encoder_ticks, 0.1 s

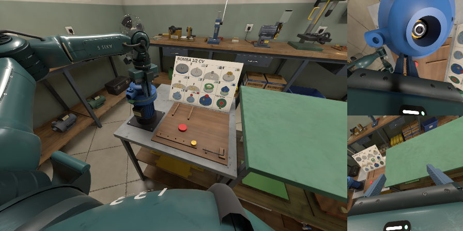R joints 104 120 -36 111 -63 93 10, 214 -502 483, 86 4 -50, -3 -99 -14, 110. L joints 113 52 -108 90 -76 90 100, 497 300 209, 0 -1 -100, 90 -44 0, 9. Torso joints 322. Base. Head 20 42. Camera 107 29 496, 69 26 -68, 35 -94 0
3232,3418,1634,3314,1326,3104,2164,110,3330,2638,820,3069,1186,3075,3183,9,322,0,0,2048,2279,2531

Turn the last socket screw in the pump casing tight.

3232,3418,1634,3314,1326,3104,2164,110,3309,2650,853,3075,1174,3089,2849,0,322,0,0,2048,2278,2531
